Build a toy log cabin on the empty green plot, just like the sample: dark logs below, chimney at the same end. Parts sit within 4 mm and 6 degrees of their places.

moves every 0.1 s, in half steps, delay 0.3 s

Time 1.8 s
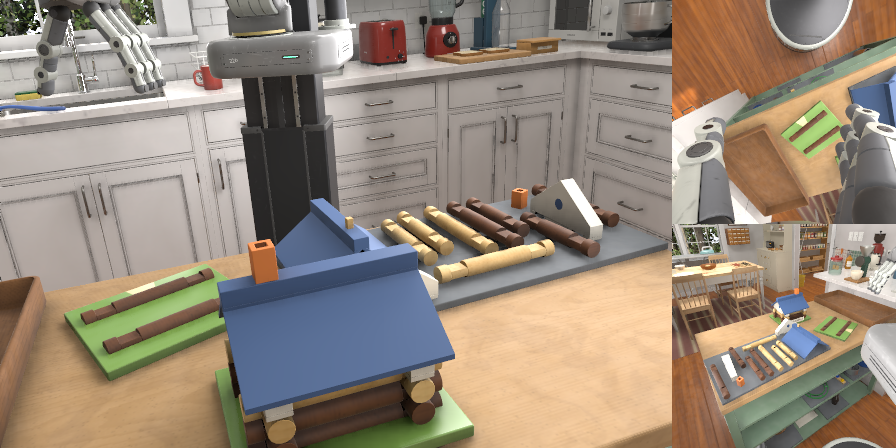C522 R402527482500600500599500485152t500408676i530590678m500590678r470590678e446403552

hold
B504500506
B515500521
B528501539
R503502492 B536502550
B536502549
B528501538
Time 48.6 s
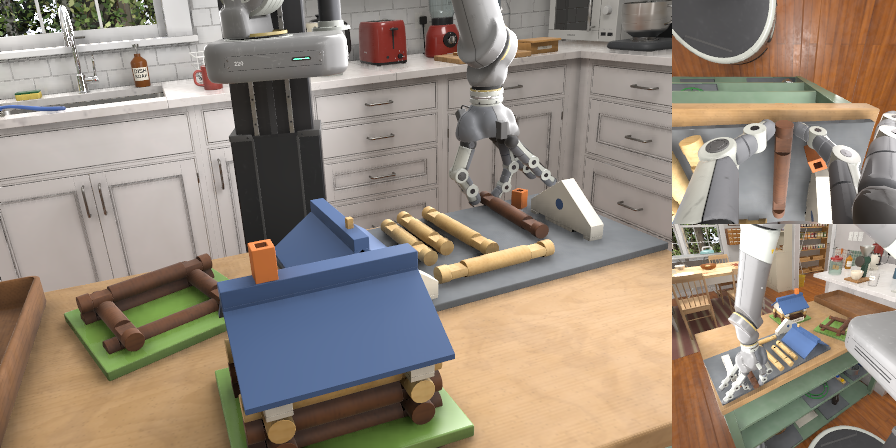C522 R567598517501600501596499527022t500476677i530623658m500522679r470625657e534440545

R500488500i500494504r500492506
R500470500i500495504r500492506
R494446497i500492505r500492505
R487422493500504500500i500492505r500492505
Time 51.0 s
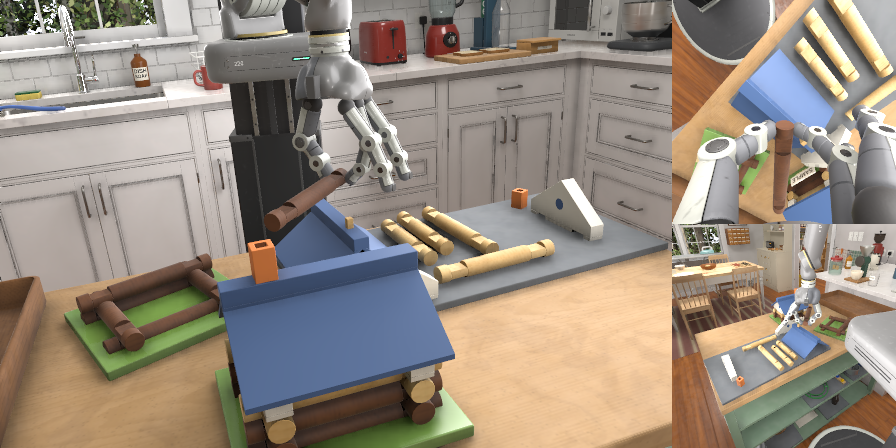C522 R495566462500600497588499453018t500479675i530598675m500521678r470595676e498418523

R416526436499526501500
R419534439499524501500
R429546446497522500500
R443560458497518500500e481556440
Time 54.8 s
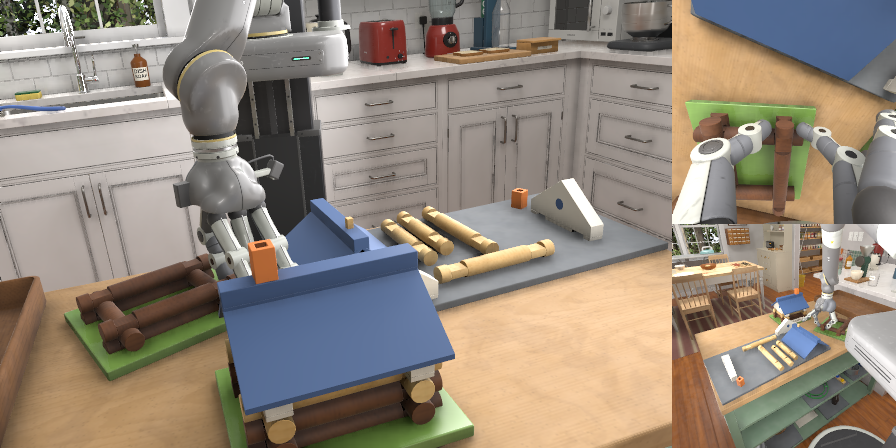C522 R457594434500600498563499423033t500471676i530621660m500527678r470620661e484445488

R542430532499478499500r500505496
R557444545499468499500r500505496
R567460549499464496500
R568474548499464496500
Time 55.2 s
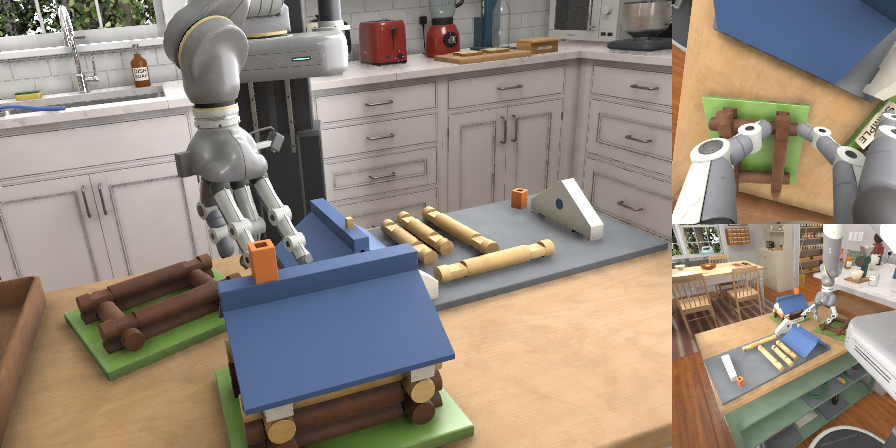C522 R460582436500600497567497426034t500470676i530623658m500527678r470620661e485436495

R567484549499466496500
R568488551500466497500
R568492551501464496500
R567496549500464494500
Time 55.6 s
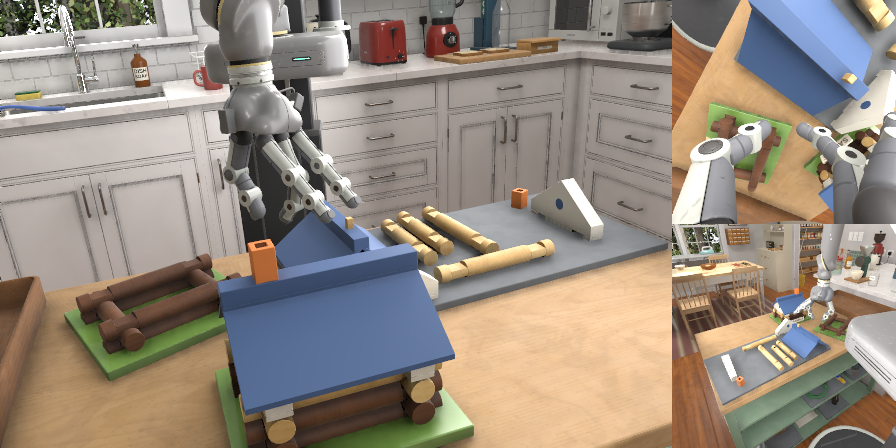C522 R474572446504600495584494446034t500470676i530625657m500527678r470624657e486424507

R566500548500464494500e505486523
R567500549500464494500e508488520
R570504552500466494500
R568506548500466494500
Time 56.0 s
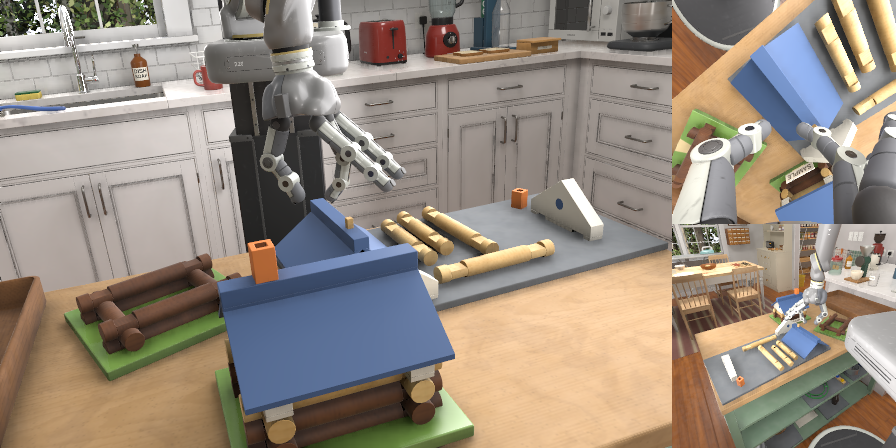C522 R489570457508600496595491471034t500470676i530625657m500527678r470625657e486419514

R567510549501464496500
R567512549501464496500
R568520551503466494500
R566530548503466494500
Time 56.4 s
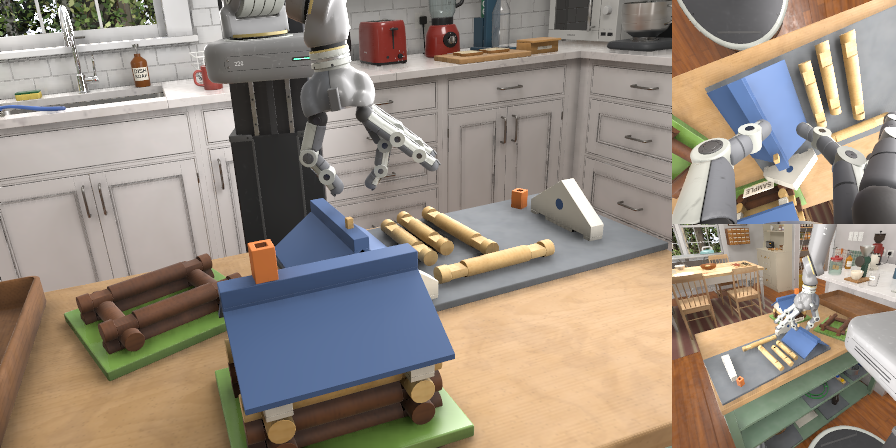C522 R504571468512599499599488498034t500470676i530625657m500527678r470625657e488417518

R556546538501470496500
R543558530501476496500
R525554517
R507540507500496497500e508528470
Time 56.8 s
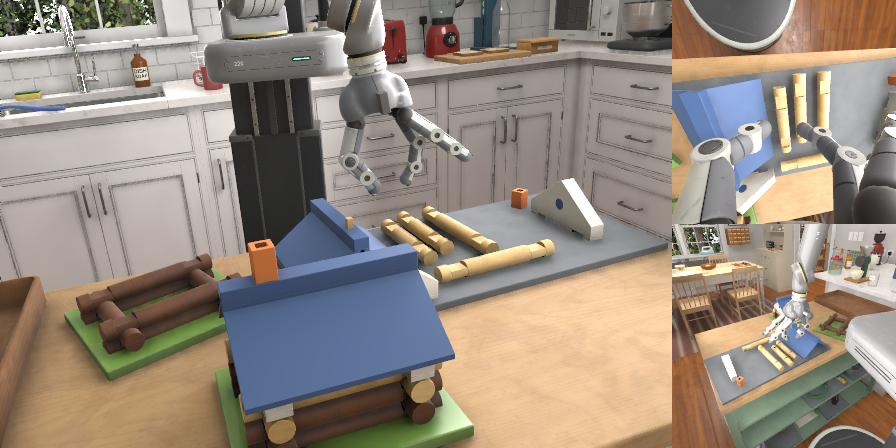C522 R519576479515599504596485525034t500470676i530625657m500527678r470625657e491419517

R499520501e502514484
Re497504494
hold
hold
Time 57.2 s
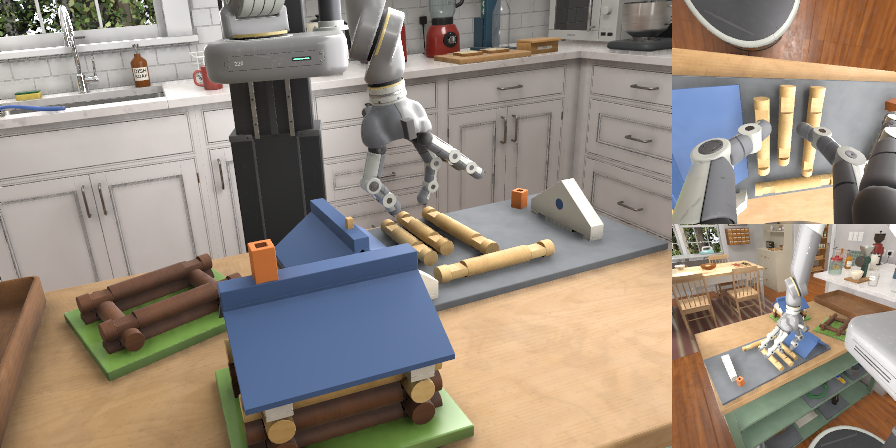C522 R526588484516599506592483536034t500470676i530625657m500527678r470625657e495427508

R500510500
R500518500
R500518500
R499514501
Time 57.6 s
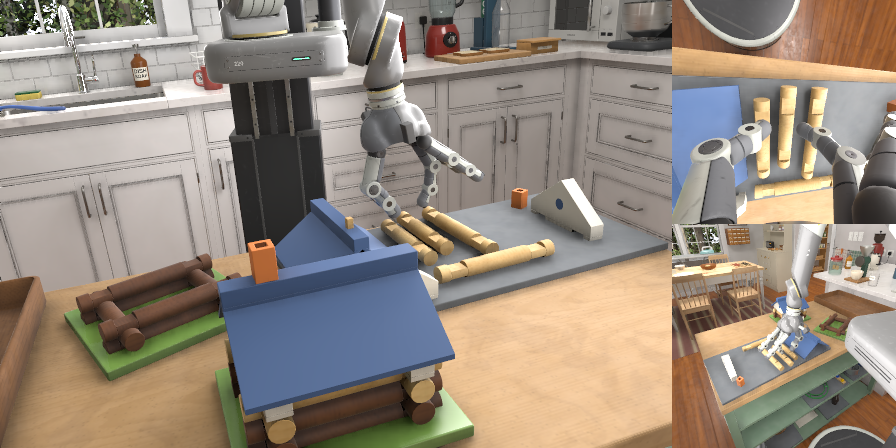C522 R526588484516598506592483535034t500470676i530625657m500527678r470625657e495427508

R496506507
R494500514
R490500530
R484500544
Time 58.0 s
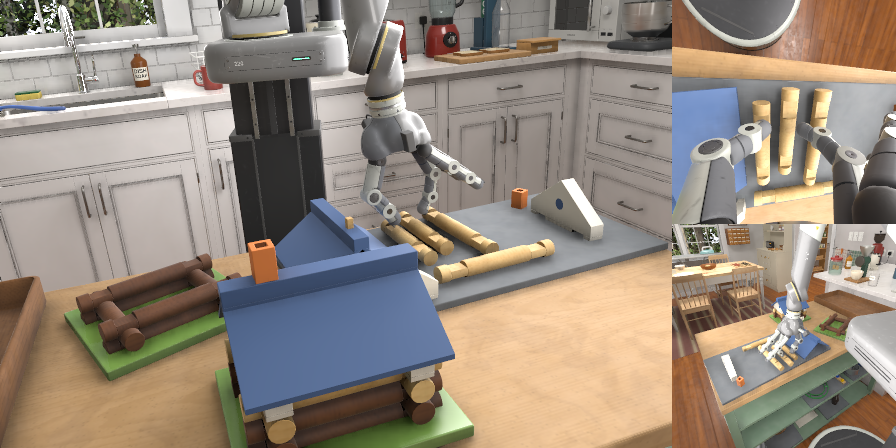C522 R526592484516598506592483535034t500470676i530625657m500527678r470625657e495430505

R482500548
R481500546
R487500532
R494498517
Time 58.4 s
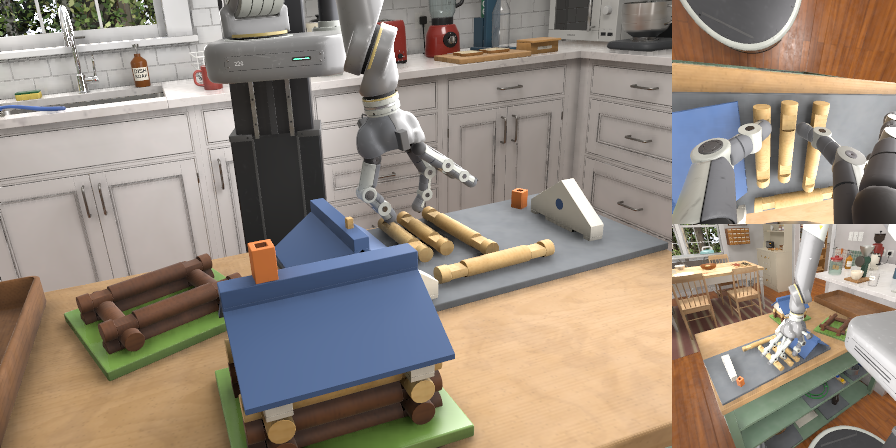C522 R523592490516598506592483535033t500471676i530625657m500527678r470625657e492429505

R497488506
R497480500501500501500
R480484505498500507500
R463496511496500513500
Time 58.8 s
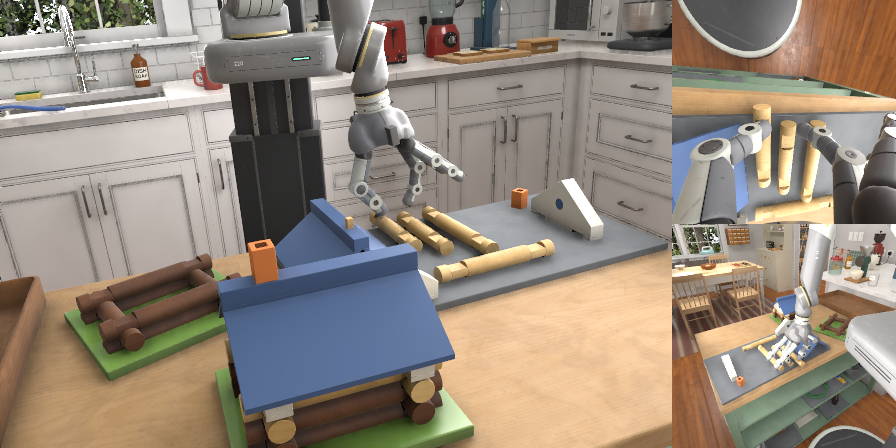C522 R520592497516598506592483535033t500471676i530625657m500527678r470625657e489427505

R463502511494500514500
R473502507496500513500
R487502504
hold
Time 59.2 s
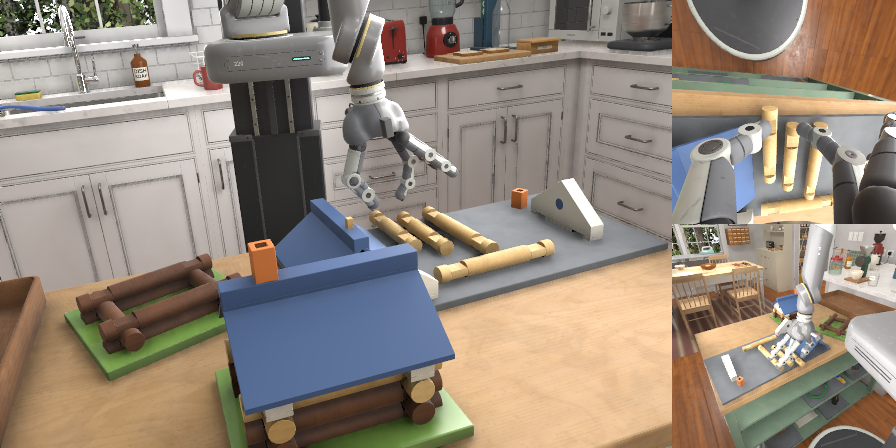C522 R515589499510599504593489536033t500471676i530625657m500527678r470625657e493423512

R499500499
hold
R500502500499500501500
R500514500
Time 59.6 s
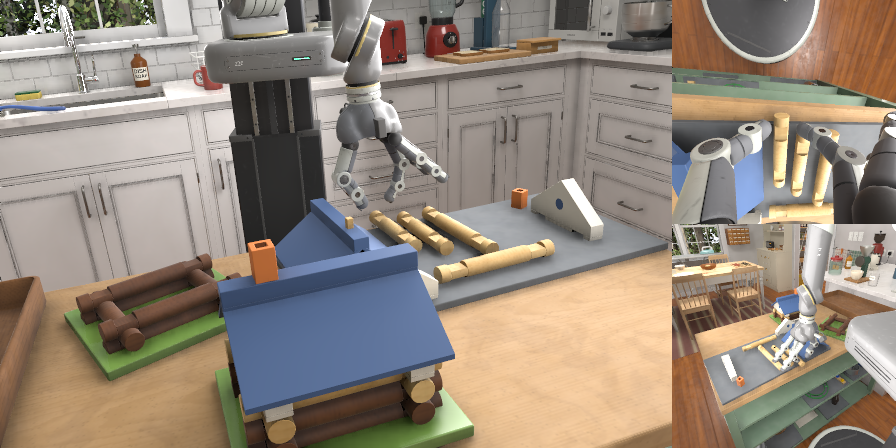C522 R512589499506600503593493536033t500471676i530625657m500527678r470625657e496423514

R501526499
R500530497
R500528500
R499522501
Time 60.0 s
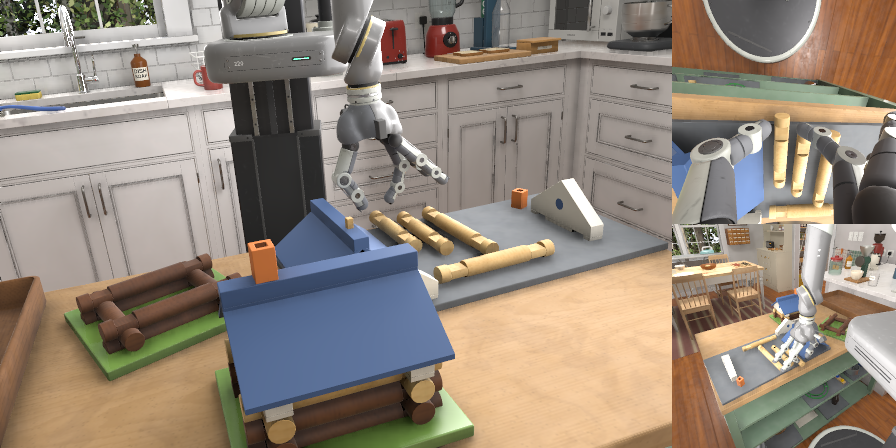C522 R512590499506600502593494536033t500471676i530625657m500527678r470625657e497424513

R500514500
R501508499500498500500
R500502500
hold
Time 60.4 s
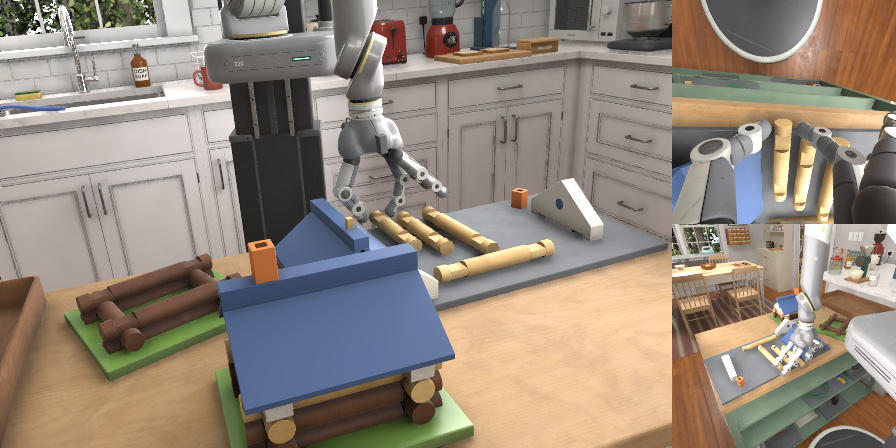C522 R512596499505600502593494536033t500471676i530625657m500527678r470625657e498430508

hold
Rt500504500m500495500
hold
Rt500504500m500495500
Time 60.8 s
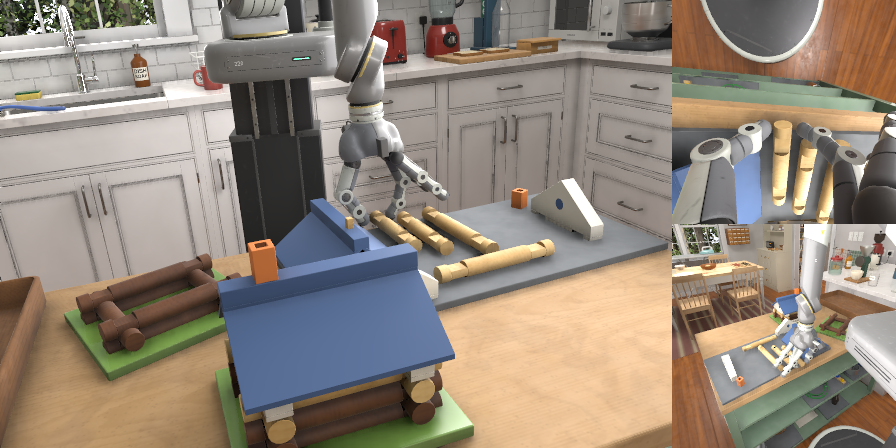C522 R513597499505600502593494537033t500471676i530625657m500527678r470625657e498431507

Rt500504500m500494500
Rt500504500m500495500
Rt500501500m500498500
Rt500509497i500497502m500485494r500498501
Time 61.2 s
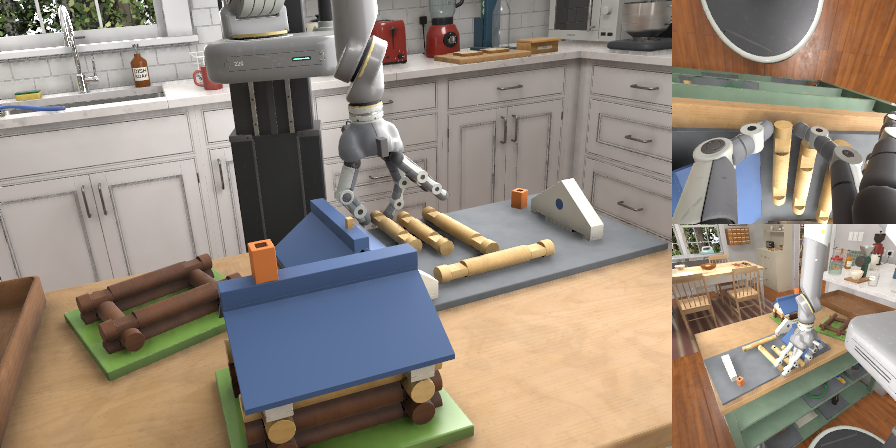C522 R512597499505600502593494536026t500474676i530625657m500523678r470625657e498431507

Rt500519493i500494505m500470486r500495504
R500498500t500527488i500493506m500460478r500493506
R500482500t500526488i500492506m500462479r500492506
R499462499t500527488i500492506m500461479r500492506
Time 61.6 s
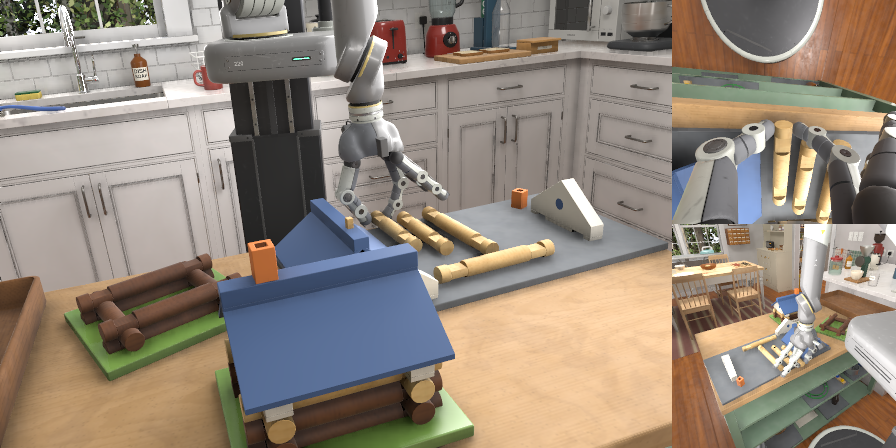C522 R512597499505600502593494536022t500475676i530624657m500520678r470624658e498431507

R497438497500504500500i500492506r500492506
R493420493500508500500i500492505r500492505e493438579
R482414478500520500500i500492505r500492505e487438582
R468418464500532500500i500492505r500492505e480448572
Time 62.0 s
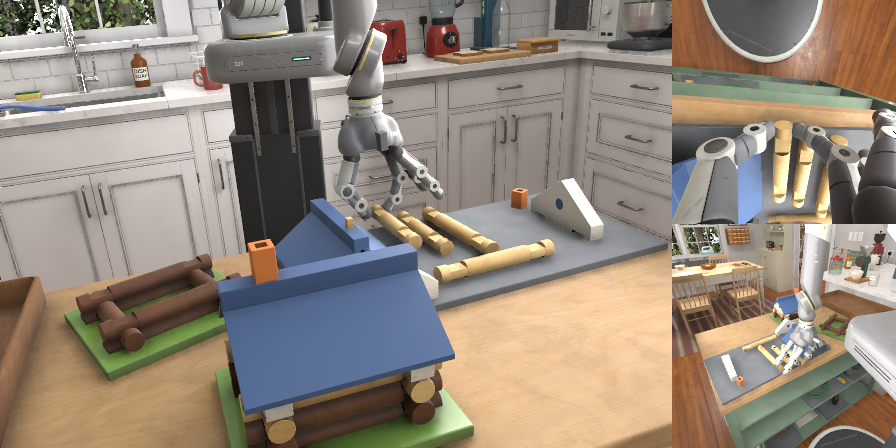C522 R512593499505600502593494536019t500477675i530615665m500519678r470615665e497427510

R451434447500546500500i500492505r500492505
R442452434500556500500i500492505r500492505
R438470427500562503500
R435482424500564503500
